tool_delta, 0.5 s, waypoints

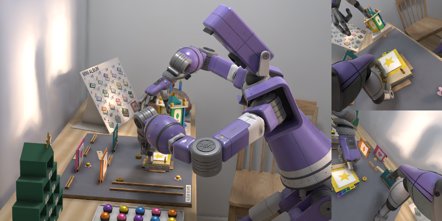R -10 590 1962, 0 100 0, -93 0 -37, 96, tips 15 -12 123, 23 103 125, 6 106 126, -10 40 66. L -15 722 1746, 4 100 -5, 1 -5 -100, 9, tips 18 -29 107, 19 -63 108, 7 -45 62, -10 -43 55. Base. Camera 763, 2 28 96, 100 -6 0

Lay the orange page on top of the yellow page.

Rt500500500i500502499m500500500r500500500 L489512450503502486506t499504501i499495500m500502510r500501508 B500500500
